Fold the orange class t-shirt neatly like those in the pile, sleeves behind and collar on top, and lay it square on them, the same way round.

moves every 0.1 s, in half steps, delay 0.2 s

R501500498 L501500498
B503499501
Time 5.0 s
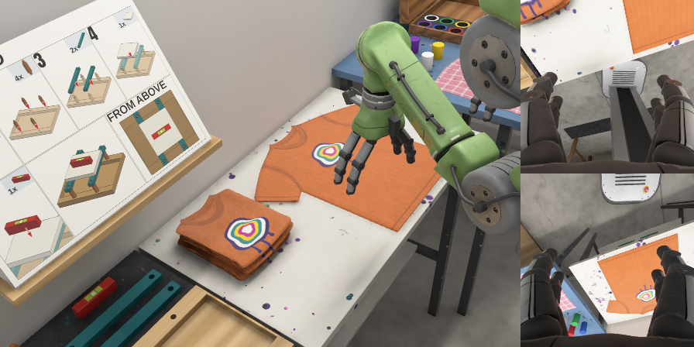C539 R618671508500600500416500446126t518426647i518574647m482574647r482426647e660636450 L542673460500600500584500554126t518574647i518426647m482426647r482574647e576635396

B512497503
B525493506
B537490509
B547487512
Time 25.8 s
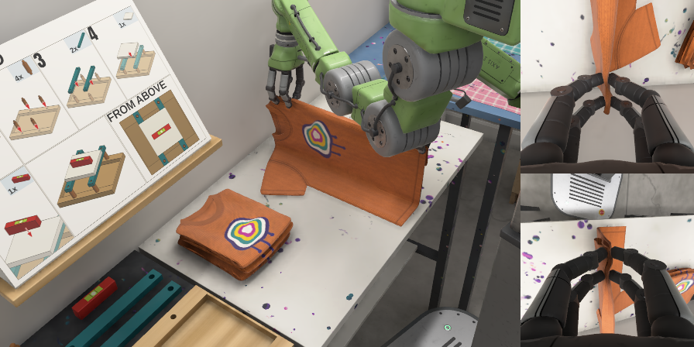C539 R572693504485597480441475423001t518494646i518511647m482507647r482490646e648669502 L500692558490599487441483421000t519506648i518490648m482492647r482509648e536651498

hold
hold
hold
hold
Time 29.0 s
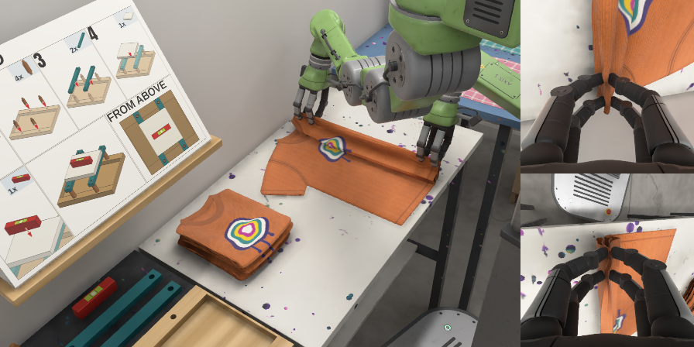C539 R588720524479594472443465425001t518494646i518511647m482507647r482490646e654675487 L516721579476596485442474423000t519506648i518490648m482492647r482510648e545656512

R513516515 L512514514
R512516514 L512514516502500504500e509474517
R513516515500500500500e489510498 L513516515504502504500e505480513
R513516515499500501500 L513514515504502504500e508478515
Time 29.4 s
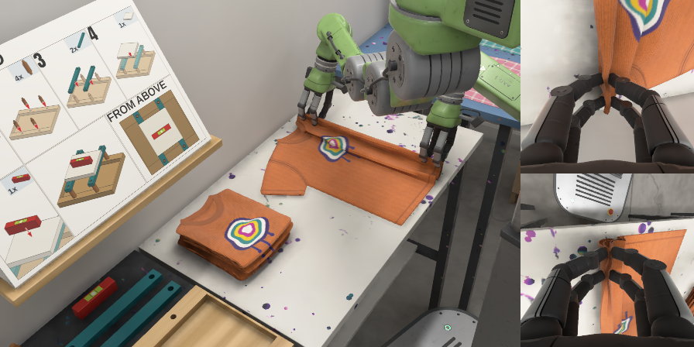C539 R590724527478593471444464425001t518494646i518511647m482507647r482490646e652676486 L518724582473595487442473423000t519506648i518490648m482492647r482510648e547654514

R513516515 L513516512502502504500
R512514514 L512512516503502506500
R512514514 L512512514e510458525
R509510508500500500500 L507508507503500503500
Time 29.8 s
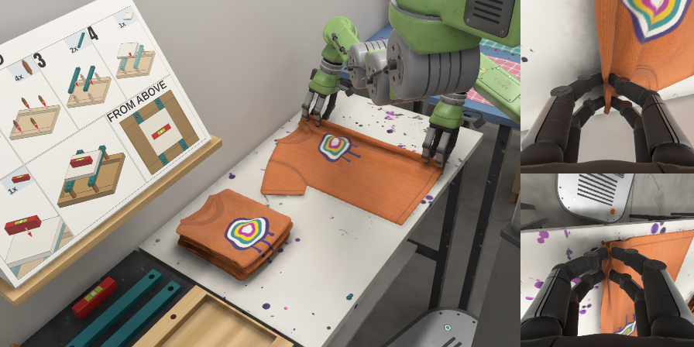C539 R593727530478593471444463426001t518494646i518511647m482507647r482490646e650677485 L521727585470595489442473423000t519506648i518490648m482492647r482510648e549649518

hold
L501500496
hold
hold
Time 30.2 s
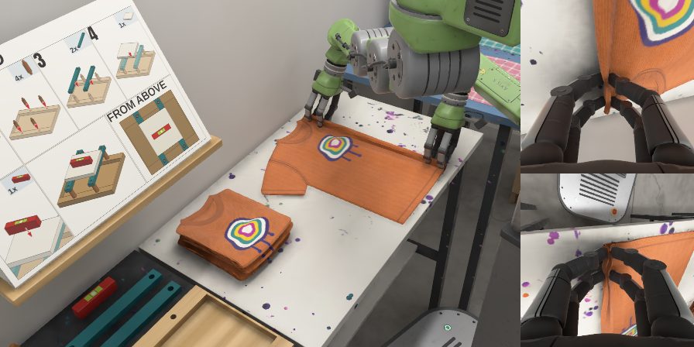C539 R595729533478593470444463426001t518494646i518511647m482507647r482490646e648678485 L522729587468594490442472423000t519506648i518490648m482492647r482510648e550644521

R500498497t500521488i500467480m500467479r500532481 Lt500474484i500536477m500534477
R500496500t500511493i500478488m500479487r500521488 L500496497t500485490i500524486m500522486r500477486
Rt500490499i500502497m500505497r500497498 L500496497501500499500t500508498i500498497m500496497r500502497
R501496499501500499500t500475501i500519500m500523500r500479501 L500496497t500524499i500479499m500477499r500521499
Rt500474501i500524501m500526500r500476501 Lt500526500i500474500m500473500r500525500
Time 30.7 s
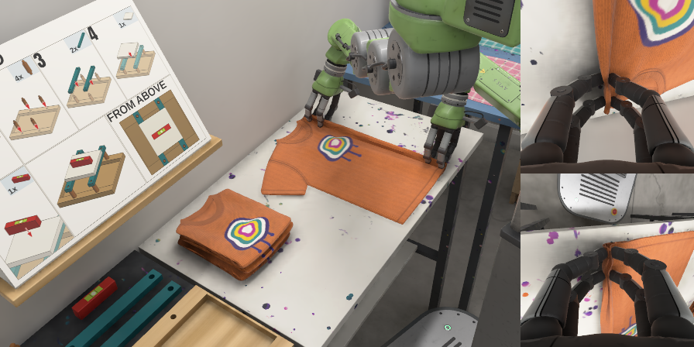C539 R594729533478593470444463426001t518494646i518511647m482507647r482490646e648678486 L522729587468594490442472423000t519506648i518490647m482492647r482510648e550644521

R501496499m500522501r500479501 L500496497501500499500t500520500m500477501r500523501
Rt500494500i500509500m500509500r500491500 L500496497t500507500i500489500m500490500r500510500
R500498500r500498500 Li500493501m500498500r500502500e497504497
R500496500501500499500 L500498497t500499500i500494501
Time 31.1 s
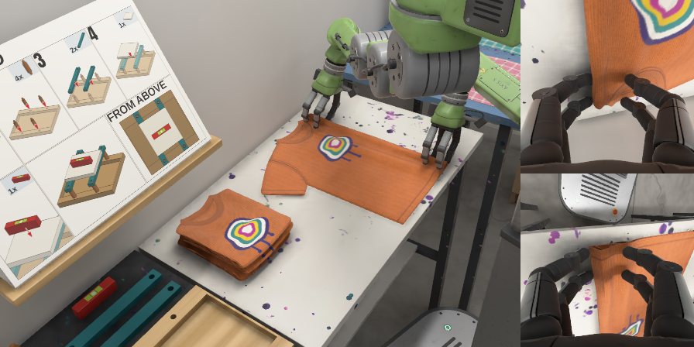C539 R595728533478593471444464426046t518468646i518531647m482531646r482469647e649677486 L522728588469595491442474423045t519532647i518471646m482469646r482531646e550645520

Rt501499500 L500498497499500499500
L501496496500500497500i500495501
R500498497
R501496499503500500500t500501500 Li500500501
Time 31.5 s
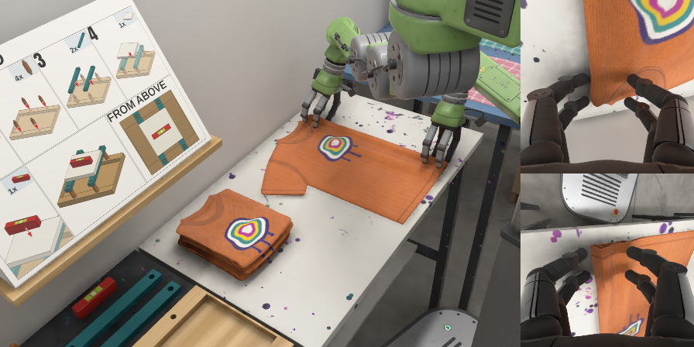C539 R595728533479593471444464425050t518467646i518533646m482533646r482467647e648677486 L522728588470595491442474423050t519533646i518467646m482466646r482533646e550645520

L500496497
R501496499 Li500501500e500510494
L500496497501500499500
R500496500501500499500 Li500502499
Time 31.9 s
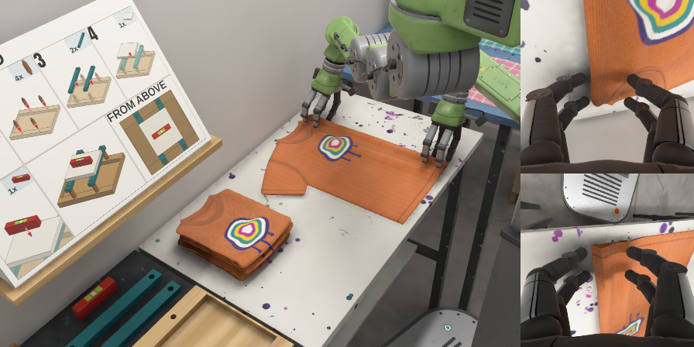C539 R595727533479594472444465425050t519467646i518533646m482533646r482467647e649677485 L523728587471595491441475423052t519533646i518465647m482466646r482533646e550646519

L500496497
Li500501500
hold
hold
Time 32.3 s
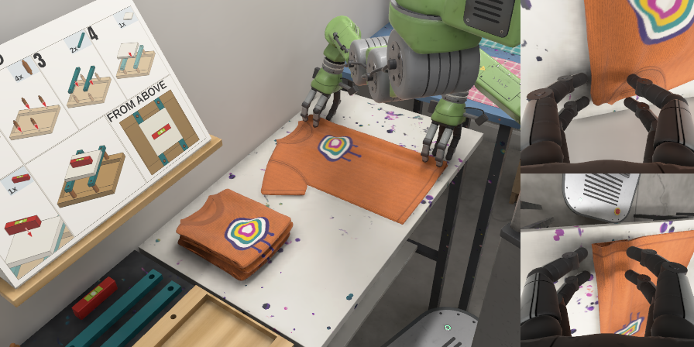C539 R595727534479594473443466425050t519467646i518533646m482533646r482467647e649677486 L523727588471595491441476423050t519533646i518467646m482466646r482533646e550648519

hold
R500482497507500495500 L500482497504498496500
R498464496514500491500 L500464494507498490500e493536469
R498456496516500488500 L498454493509500487500e490540466
R497458492515500487500 L498458490509500487500e486530474
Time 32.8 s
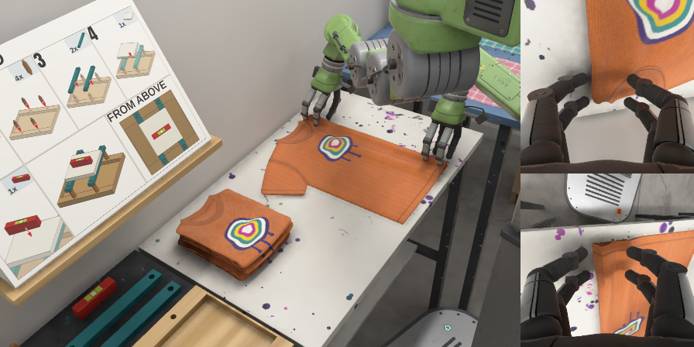C539 R595725534481595476443469424050t519467646i518533646m482533646r482467647e649677486 L523725588473596493441478422050t519533646i518467647m482467646r482533646e549649518

R483466477512500490500 L485466478506498484500
R470474462512500492500 L471476463503498481500
R462480452512500492500 L464478454502498480500
R462478449511500491500 L462478452502500483500
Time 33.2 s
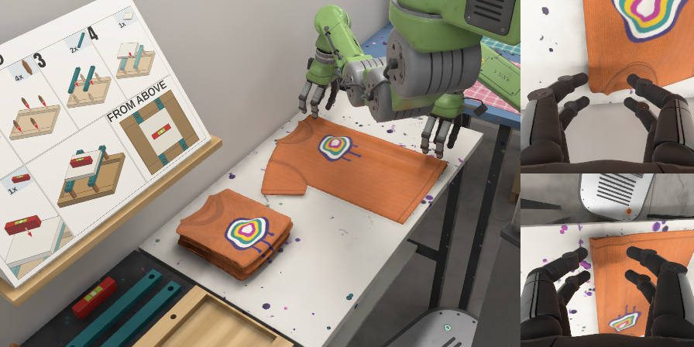C539 R593717531489598486441482421050t519467646i518533646m482533646r482467647e653674488 L521718585484599498440489421050t519533646i518467647m482467646r482533646e547656511

R462478449511500491500 L462478452502500483500
R465480452510500492500 L465480455502500483500
R477488468507500495500 L480486471
L492494488498500496500
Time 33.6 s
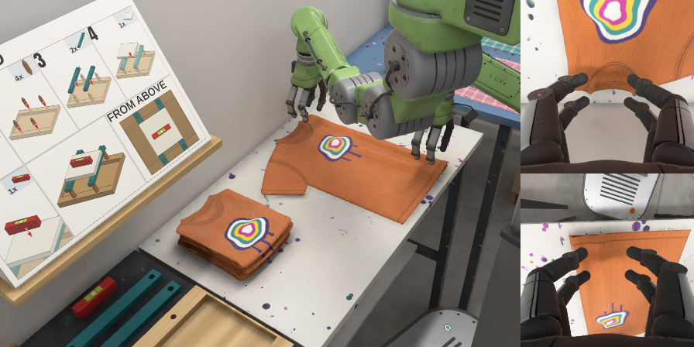C539 R587713523495600493440492421050t519467646i518533646m482533646r482467647e656674495 L515714577495600500439497421050t519533646i518467647m482467646r482533646e541661503

R500498497
L501500499
hold
hold
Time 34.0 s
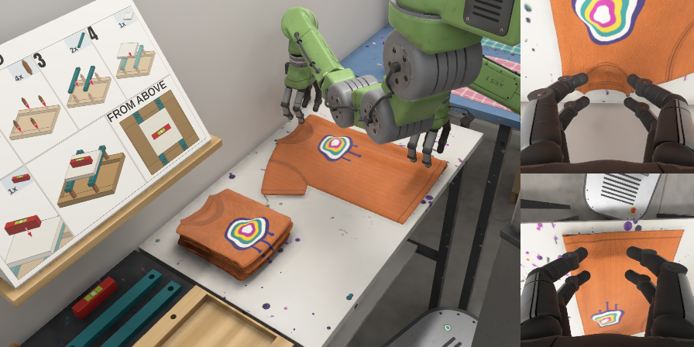C539 R584712519497600497440495420050t519467646i518533646m482533646r482467647e655674499 L512712573500600500439500421050t519533646i518467647m482467646r482533646e538661501

R486512479501500499500 L485510478
R471522460503500497500 L471522460
R462528449503500497500 L464530448
R461526448503500497500 L462526449
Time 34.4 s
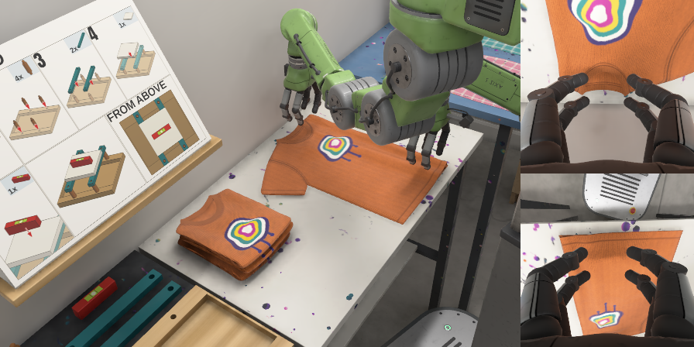C539 R582713517498600497440496420050t519467646i518533646m482533646r482467647e655674499 L510714571500600500439500420050t519533646i518467647m482467646r482533646e538662501

R462528449504500498500 L464526448
R465526452504500498500 L468526452
R477528466 L477526466
R488526478 L486528479
